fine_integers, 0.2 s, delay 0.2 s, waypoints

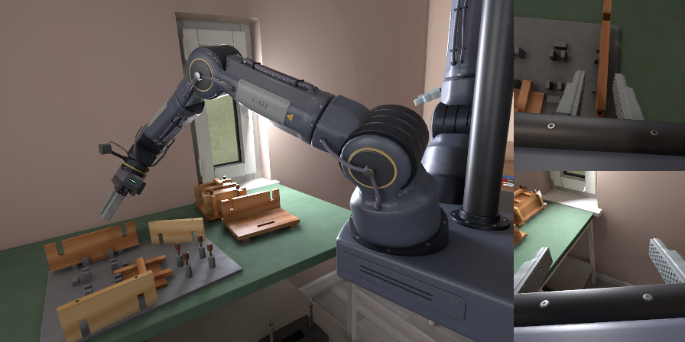R 233 -409 344, 91 21 -36, 25 -96 8, 110. L 636 502 132, 7 64 -77, 99 -12 0, 31. Base. Camera -144 626 376, 75 -61 -24, -64 -76 -8
23292,-40854,34420,-24935,-3882,-17327,11000,63593,50191,13209,-19370,-17168,-7010,3110,0,0,0

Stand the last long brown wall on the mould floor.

23297,-40855,34413,-24925,-3882,-17341,11000,64641,54336,11888,-19357,-17168,-7075,3110,18,-86,2
